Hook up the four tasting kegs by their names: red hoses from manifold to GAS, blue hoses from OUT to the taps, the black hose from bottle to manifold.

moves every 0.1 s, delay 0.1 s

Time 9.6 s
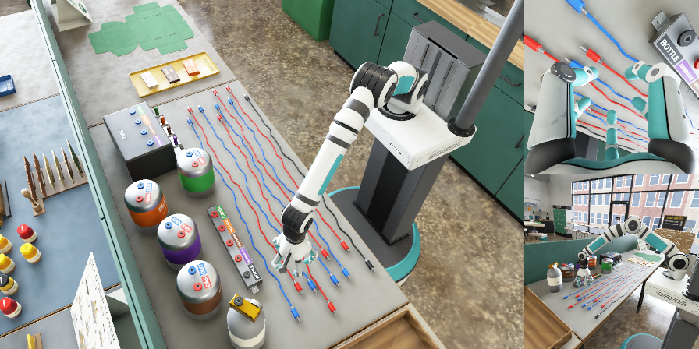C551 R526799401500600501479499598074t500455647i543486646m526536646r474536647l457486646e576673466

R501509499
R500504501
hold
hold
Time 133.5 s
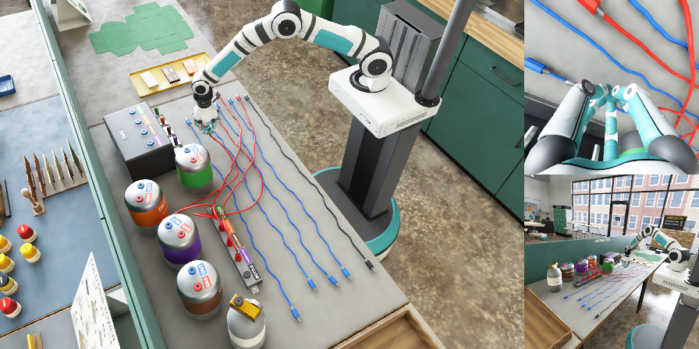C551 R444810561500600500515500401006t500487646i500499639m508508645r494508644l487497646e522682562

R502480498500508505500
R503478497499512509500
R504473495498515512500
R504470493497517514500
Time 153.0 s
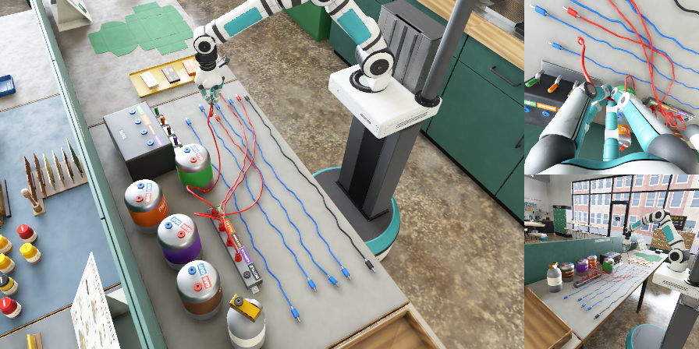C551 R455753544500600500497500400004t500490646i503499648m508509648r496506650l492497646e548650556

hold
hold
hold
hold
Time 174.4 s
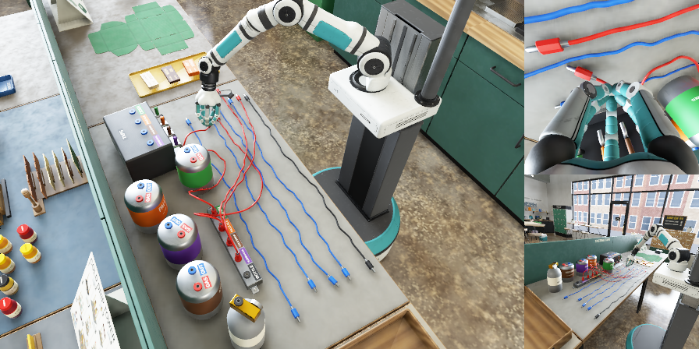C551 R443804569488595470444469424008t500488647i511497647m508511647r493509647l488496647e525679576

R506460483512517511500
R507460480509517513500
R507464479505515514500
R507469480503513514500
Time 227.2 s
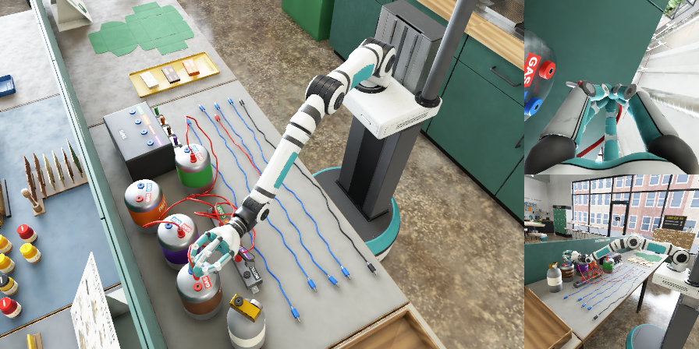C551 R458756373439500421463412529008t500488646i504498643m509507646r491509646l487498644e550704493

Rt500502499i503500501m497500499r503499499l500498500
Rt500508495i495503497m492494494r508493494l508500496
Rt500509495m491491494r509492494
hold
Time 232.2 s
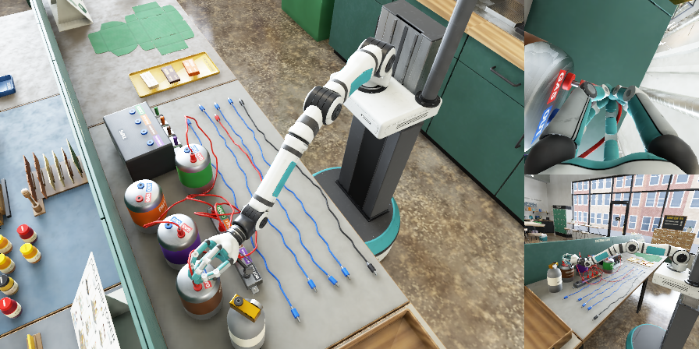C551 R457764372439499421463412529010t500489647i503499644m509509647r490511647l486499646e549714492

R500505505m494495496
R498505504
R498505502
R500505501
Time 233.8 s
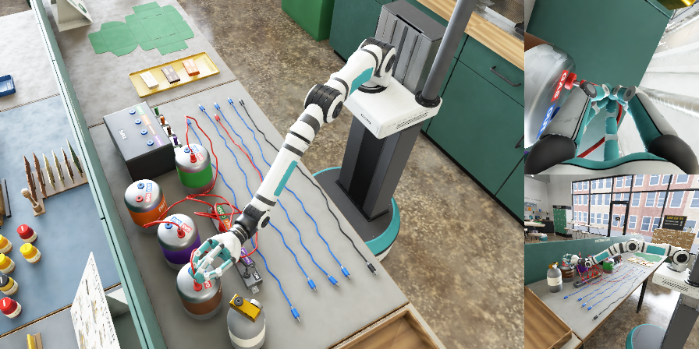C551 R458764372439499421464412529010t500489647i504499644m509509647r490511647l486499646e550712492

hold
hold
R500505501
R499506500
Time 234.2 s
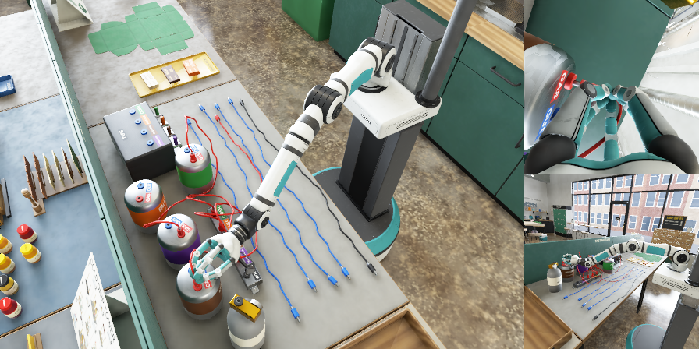C551 R458764372439499421464412529010t500489647i504499644m509510648r490511647l486499646e549713492

R501506501
R504507503
R504507505
R501506505
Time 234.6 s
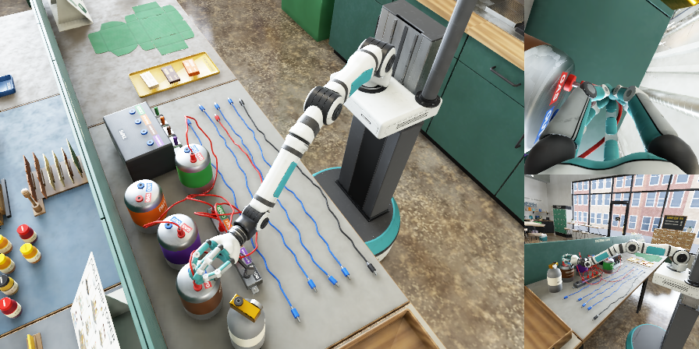C551 R458765372439499421464412529010t500489647i504499644m509510648r490512648l486500646e550714492

R499505504
R498504503
R499504502
R501505501
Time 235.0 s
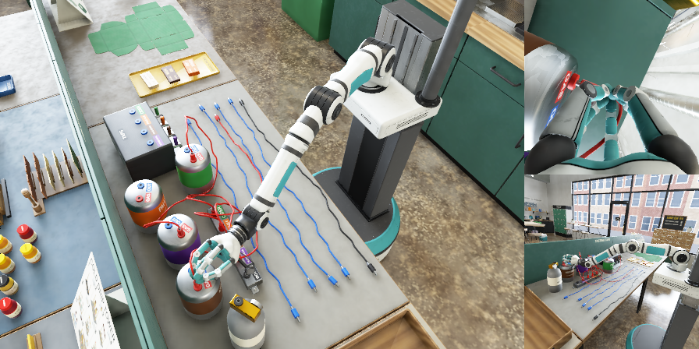C551 R457765373439499421463412529010t500489647i504499644m509510648r490512648l486500646e549714492

R502504501
hold
hold
R501508501508499496500
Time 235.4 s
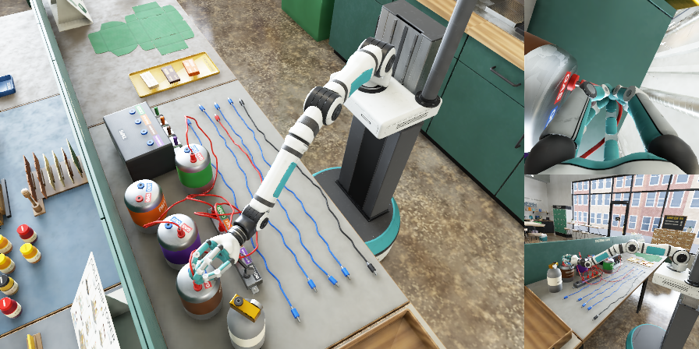C551 R457765372438499421463412529010t500489647i504500644m509510648r490512648l486500646e549714492

R501512501514499491500
R501515502517500489500
R500517501518500489500
R500519500517499489500t500504498
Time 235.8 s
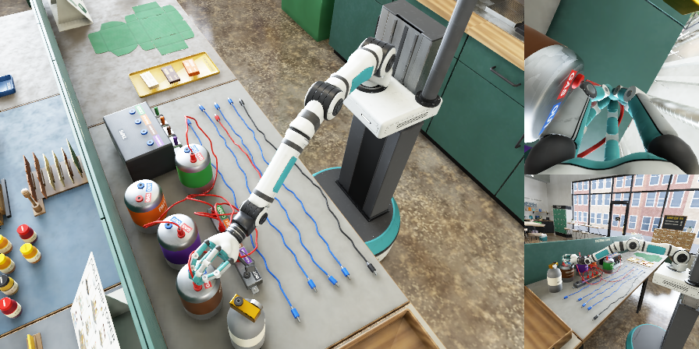C551 R457767372440516422456412516012t500490646i504501644m510512649r492515648l487501645e550709492

R500522501516499489500
R500523502513500491500m491491494
R501525502509500493500
R502526502508499494500
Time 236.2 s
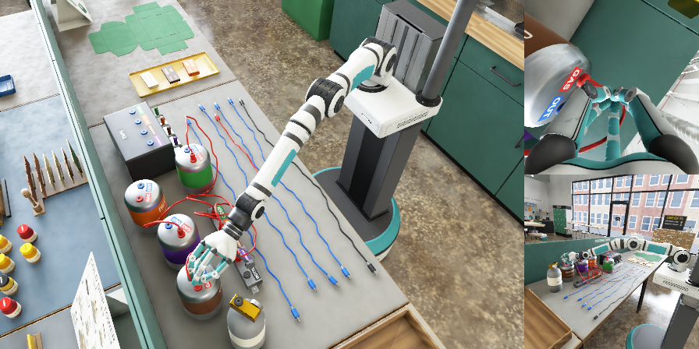C551 R457767371443537426446416500013t500493645i504503643m511513649r494517648l487504644e550708492

R501526504507500495500
R502527506506500496500
R502523505
R500514503m491490493
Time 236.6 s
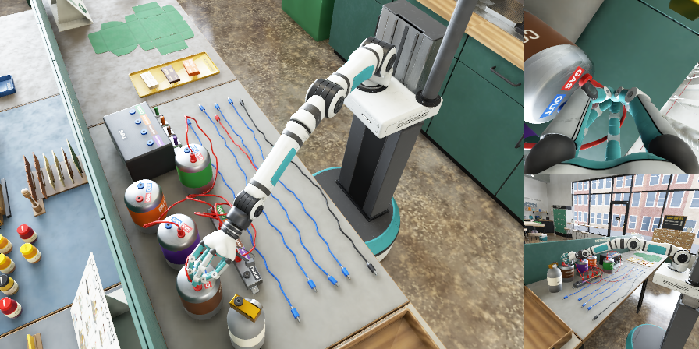C551 R457768371445542428444417496013t500494644i504504643m512514650r494518648l487505644e550708492

R498509501
Rm491490494
Rm491491494
Ri498497499m490490493r503487494l506495498
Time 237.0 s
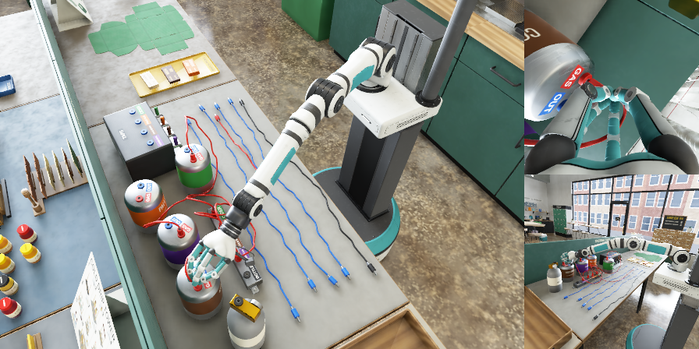C551 R457767371445544429443418494013t500492645i504502643m512512649r494517648l487502644e550707493

Rt500503498
R500515502
R501521502t500504498i497498499m490490493r504486494
R501527503t500505497i495499497m488487491r505484492l509496496
R501530503t500506497i492499496m487485489r507482491l511496495
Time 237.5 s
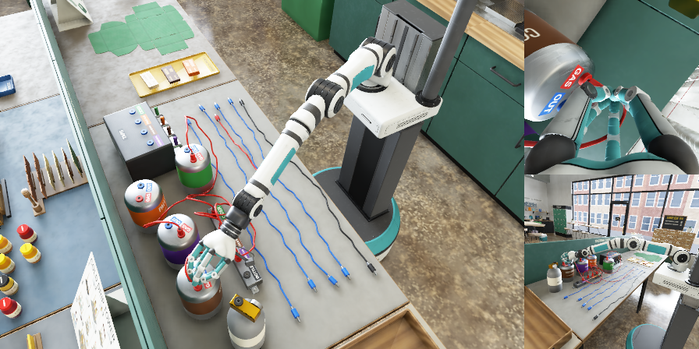C551 R457767371445543428443418494012t500492645i504502643m511512649r494517648l487503644e550708492

R501532502t500504498i494497498m488487491r505483492l509495497
R501532502t500501500i497496500m489489493r503485494l506493499
R499531501
R496531499
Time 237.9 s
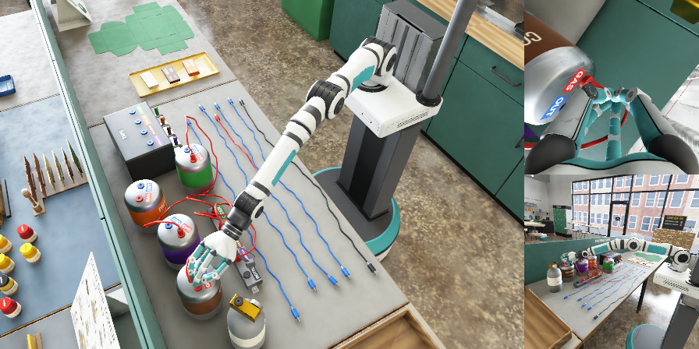C551 R458768371445542428444417495012t500495643i504505643m512513650r495519648l488506643e550710492

hold
R498531503
R500531506
R503531507
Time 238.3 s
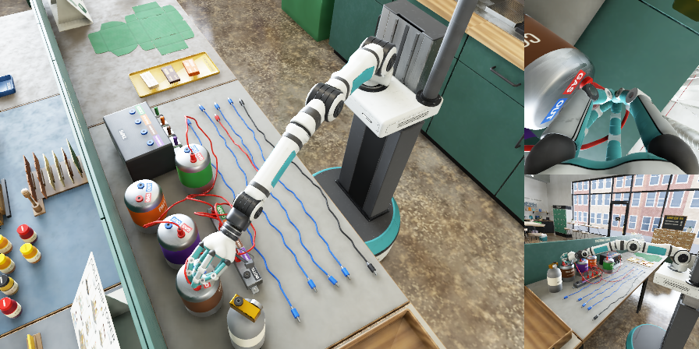C551 R457768371445542428444418495012t500497642i504506642m513513650r496520649l488507643e549712492

R503524504t500497502i498493500m489489492r501484494l505490500
R500513499i498493501l504490501
R498508496i499493501m489490493
R499509497i498494500
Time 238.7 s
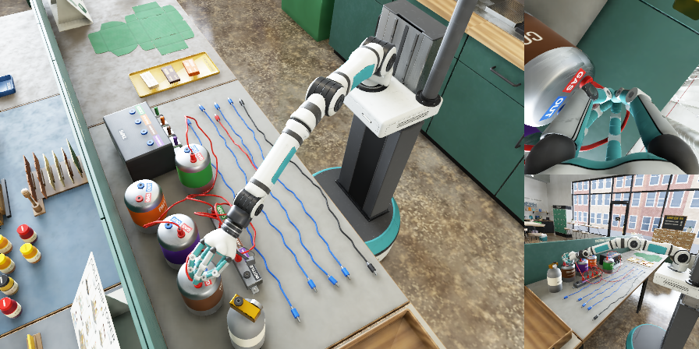C551 R457767372445544429443418494013t500494644i504504643m512512649r495519648l488505643e549707493

Rt500501500i498496500m489490493r502485494l505493500
Rt500502499l505493499
Rr503485494l506494499
R502512499l505494499
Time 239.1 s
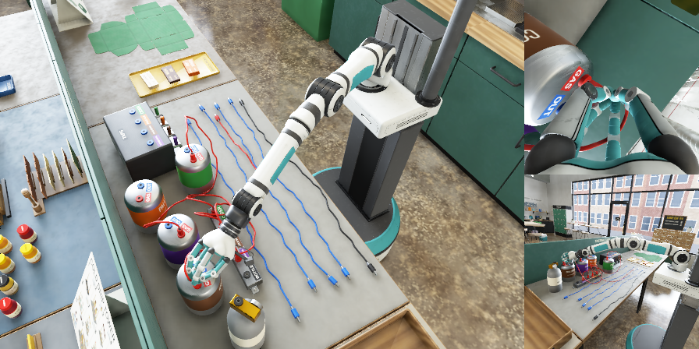C551 R457767372445544429442419494013t500493645i504503643m512511649r495518648l488504644e549707493

Rt500502499r502486494
hold
hold
R501512500
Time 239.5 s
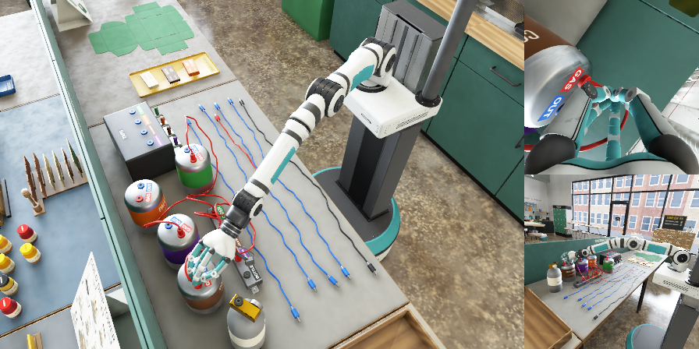C551 R457767371445544429442419494013t500493645i504503643m512511649r495518648l488504644e550707493

Rr503485494
hold
hold
hold
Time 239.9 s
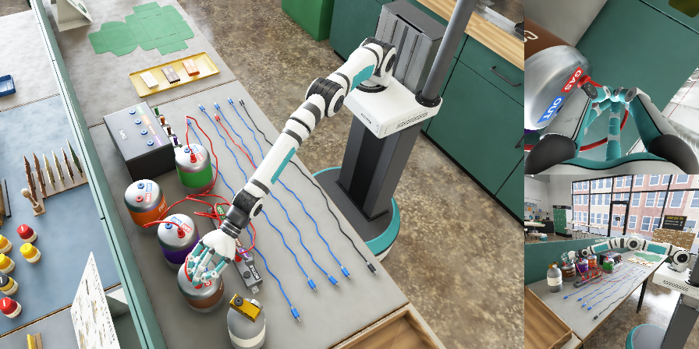C551 R457767371445544429442419494013t500493645i504503643m512511649r495518648l488504644e550707493

hold
Rr502486494
hold
hold
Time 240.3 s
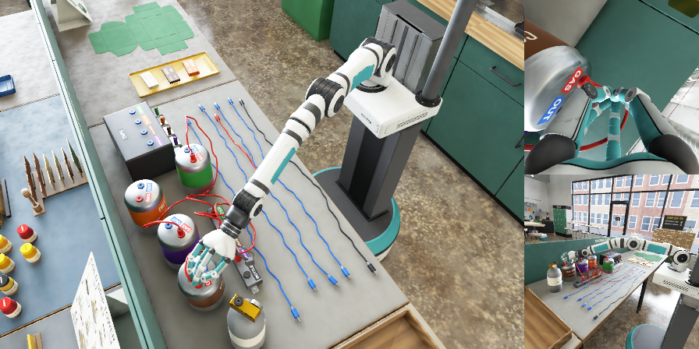C551 R457767371445544429442419494013t500493645i504503643m512511649r495518648l488504644e550707493

hold
Rm490491493
hold
hold
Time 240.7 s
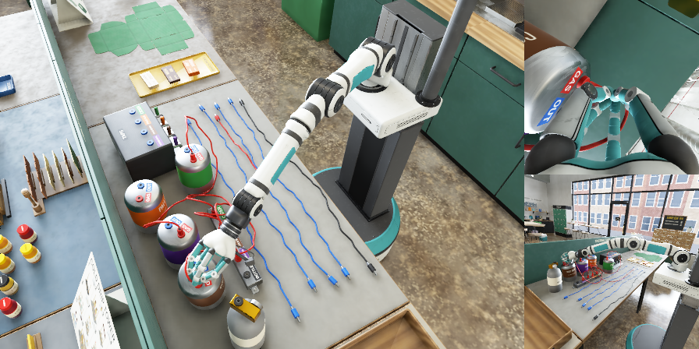C551 R457767371445544429442419494013t500493645i504503643m512511649r495518648l488504644e550707493

hold
hold
hold
hold
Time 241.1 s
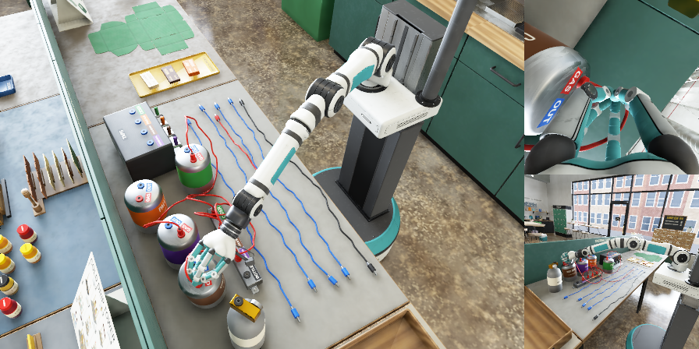C551 R457767371445544429442419494013t500493645i504503643m512511649r495518648l488504644e550707493

hold
hold
hold
hold
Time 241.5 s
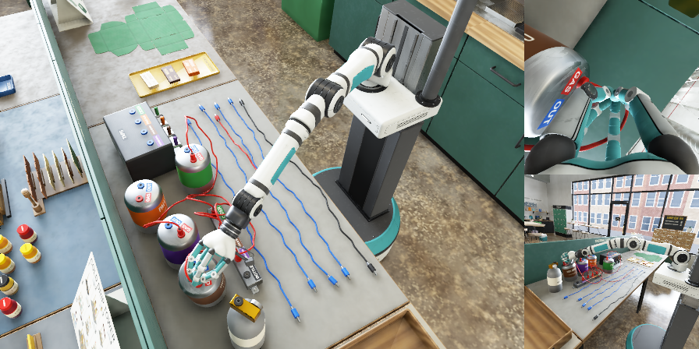C551 R457767371445544429442419494013t500493645i504503643m512511649r495518648l488504644e550707493

hold
hold
hold
hold
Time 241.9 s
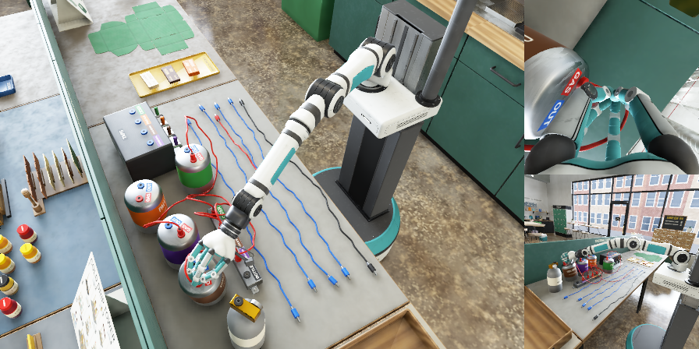C551 R457767371445544429442419494013t500492645i504503643m512511649r495518648l488504644e550707493

hold
Rt500502499
hold
hold
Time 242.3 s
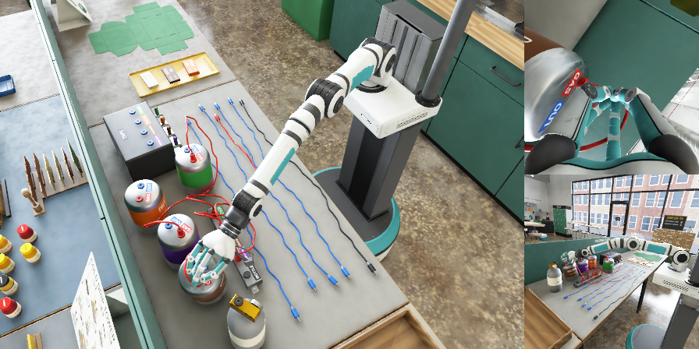C551 R457767371445544429442419494013t500492645i504503643m512511649r495518648l488504644e550707493

R502511501501500499500
hold
hold
hold
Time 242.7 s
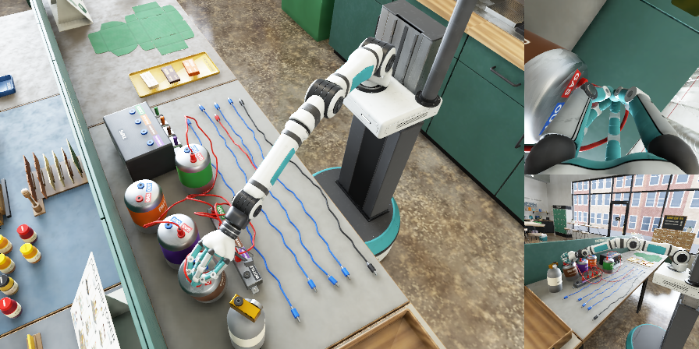C551 R456767371445544429443418494013t500492645i504503643m512511649r495518648l488504644e550708493

hold
hold
hold
R503510502
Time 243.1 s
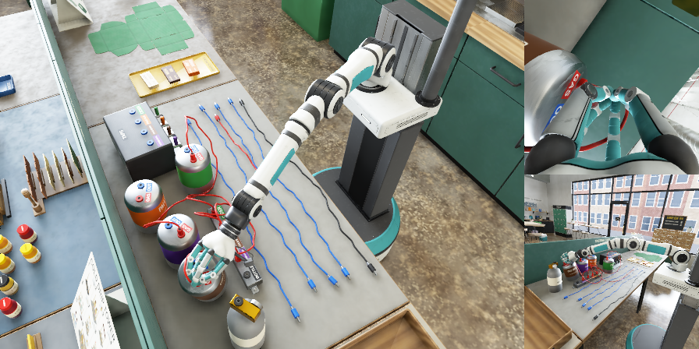C551 R456767371445544429443418494013t500492645i504503643m512511649r495518648l488504644e550708493

hold
hold
hold
hold
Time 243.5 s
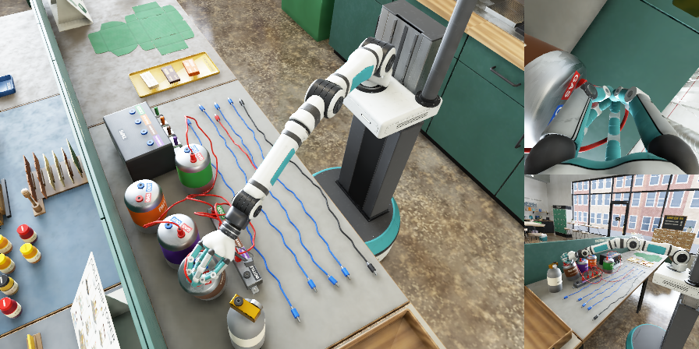C551 R457768371445544429443418494013t500492645i504503643m512511649r495518648l488504644e550708493

hold
hold
hold
hold
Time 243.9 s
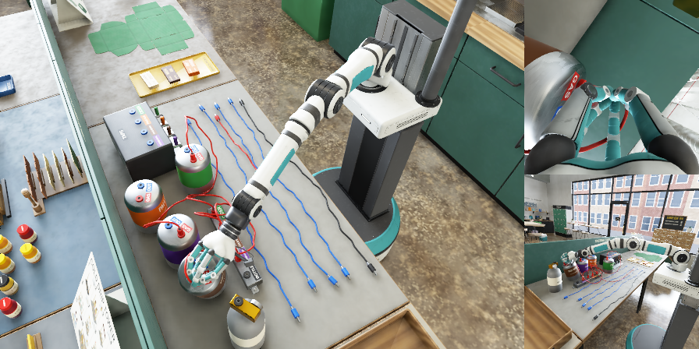C551 R457768371445544429443418494013t500492645i504503643m512511649r494517648l488504644e550708493

hold
hold
hold
hold
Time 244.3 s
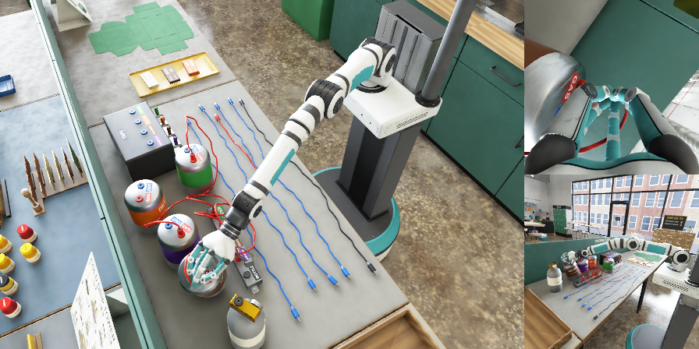C551 R457768371445544429443418494012t500491645i504502643m512511649r494516648l488504644e550708493

hold
hold
hold
Rm490492494
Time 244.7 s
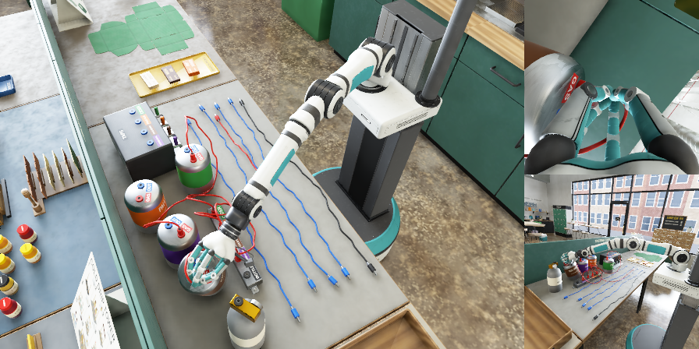C551 R457768371445544429442418494012t500491646i504502643m512511649r494516648l488504644e550708493

hold
hold
hold
Rr503489495
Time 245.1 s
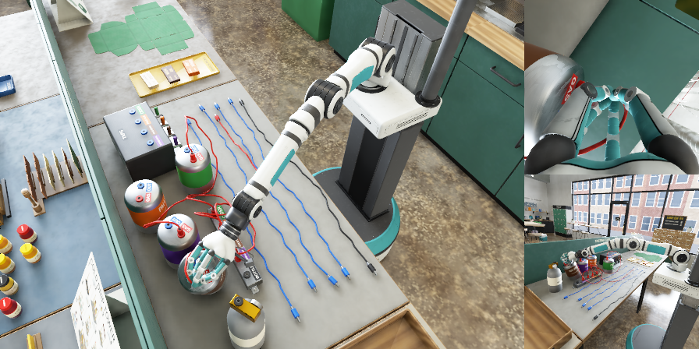C551 R457768371445544429442419493012t500491646i504502643m512511649r494516648l488503644e550708493

hold
Ri499497500
Rl504494499
R502503502
R502501502
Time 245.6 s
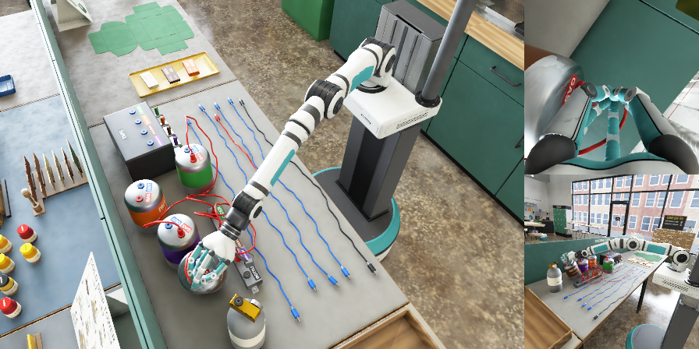C551 R457769371445544429442419493012t500491646i504502643m512510649r494515648l488503644e550708493

R502500502
R502499502i498498500l505495499
R502498502m490493494r504490495
R501497501
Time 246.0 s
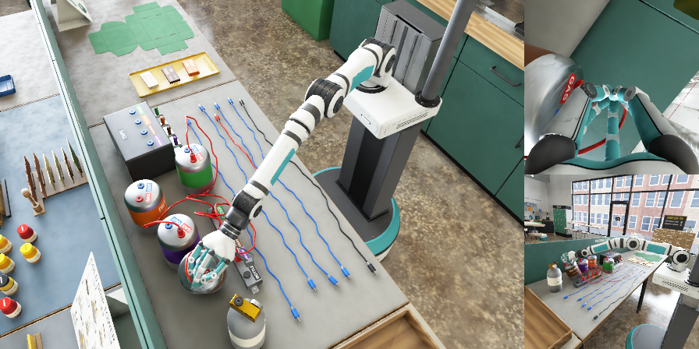C551 R457768371445545429442419493011t500490646i503500643m511509648r493514648l487501644e550707493

R501497501i499499500r504491495
R501497501t500504498i500499500m492495495r504492496l505497499
R502497501i501499500r503492496l504497499
Rt500504498i501499501m492496496r503493496
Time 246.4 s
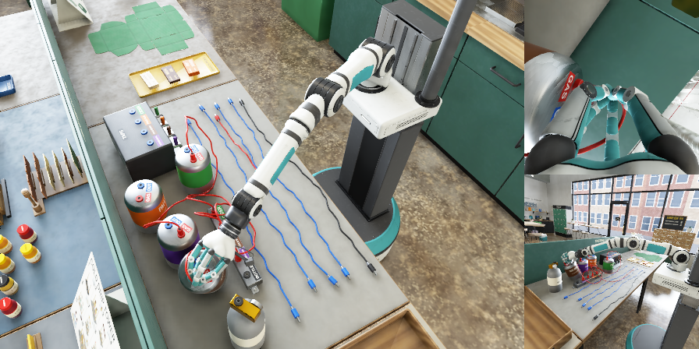C551 R457767371446546430442419493011t500489647i503500643m511509648r493513648l487500645e550706493

Ri502499501l503497499
Rm493497496r503494497
hold
R501496501
R501495501i501499501m492496496r503493496l504497499
R501495500t500505497i500499500m491495495r504493495l505498498
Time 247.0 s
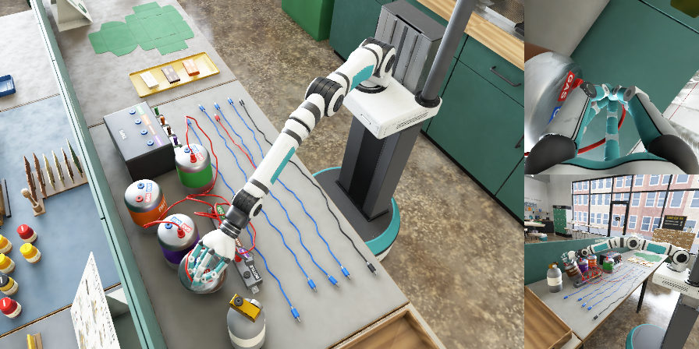C551 R457767371446546430442419493011t500488647i503499643m511509648r492512647l486499645e550705493

R501494500t500506497r505493496
R502494500i499500500m491495495r505493496l506499497
R502494500t500508496i498501499m490493494r506492495l508500496
R501494500i497501499
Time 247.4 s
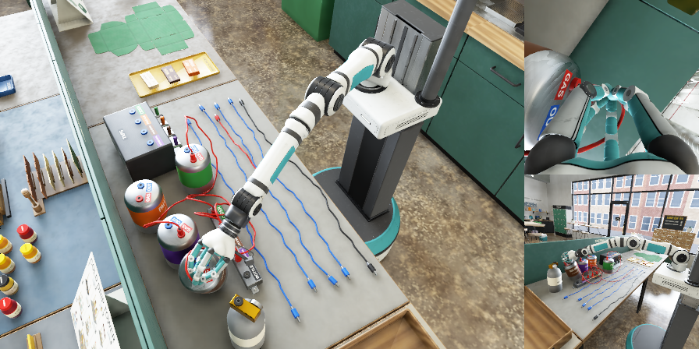C551 R457766371446546430441419493009t500488647i503499643m511508647r492510647l486498646e550705493

R501495500i498501499
Rm491494495l506499498
Rt500507497i499501499m492495495r506494496l505499498
R501496501t500506497i500501500m492495496r505495496
R502495504i501500500m493496496r505496497l504499499
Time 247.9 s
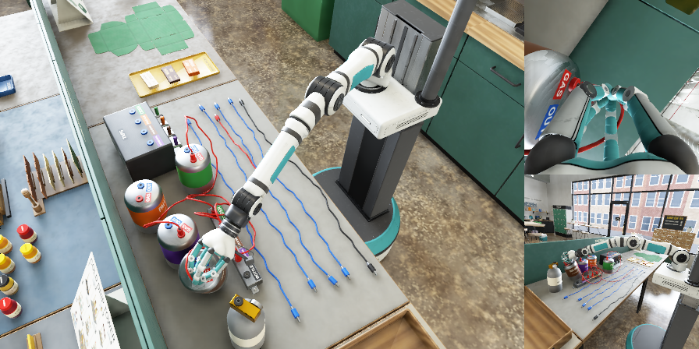C551 R457766371446546430441419493009t500488647i502499643m510507647r492509647l488499645e550705493

R502494507t500505497i502500501m493497497r504497497l503498499
R502494511t500504498m494498497r503497498l502498500
R502494513i503499502m494498498r503498498l501498500
R502494513
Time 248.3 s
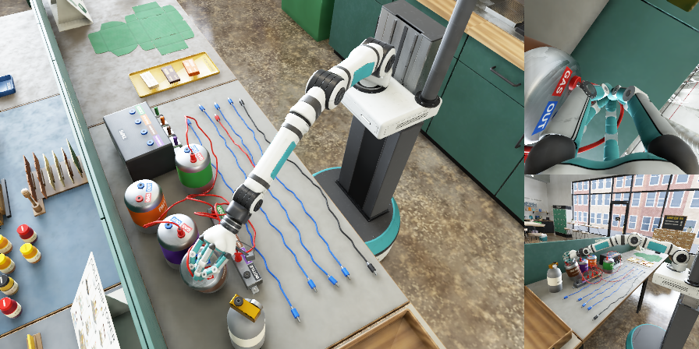C551 R457765375445546430442419493009t500488647i503499643m510508647r492510647l488498645e550700494

R502495512
R503496511
R503497511
R502497509t500504498
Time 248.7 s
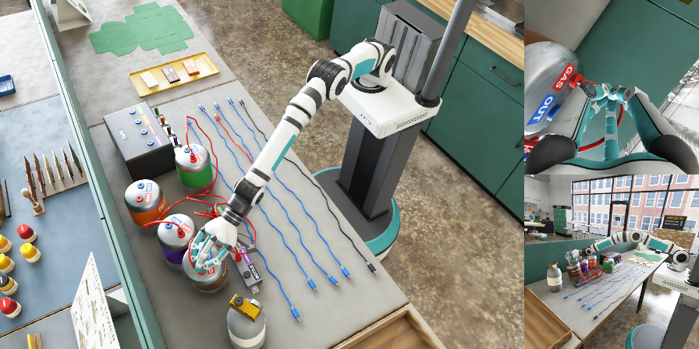C551 R458764380445546430442419493009t500487648i503499643m510508648r492509647l487498645e550692496

R502497506i503499502m495498498r502499499l501499500
Ri504499502m495499498
R501498500
Rl501498500
Ri503499502m495498498
Rm494497497r503498498l502499500
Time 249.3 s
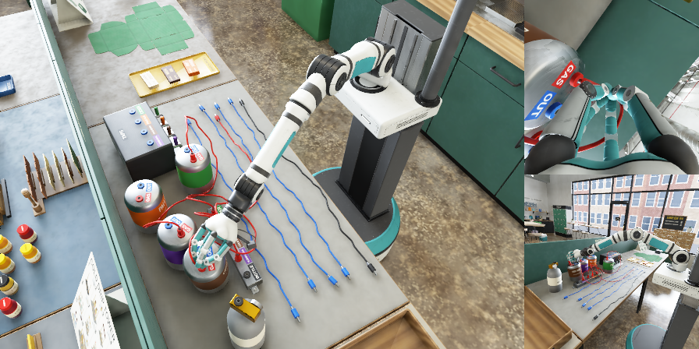C551 R458764383446546430442419493010t500487648i503499643m510509648r492510647l487498645e550689498

R502497500t500505498
R502496500
R501495499t500504498
R501495498m495498498l501499500
R501494499r503499499
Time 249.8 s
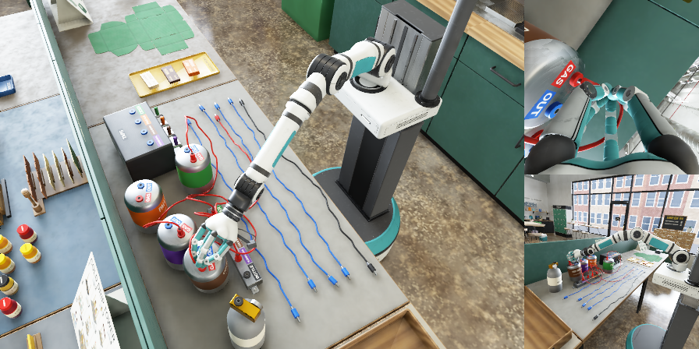C551 R458764383446546430441419493009t500488648i503499643m510508647r491509647l487497646e550689498

Rt500502499i508498503m497500499r502500500l503499501
Rm496500499r503499500
Rr501499500
R501498502t500502499
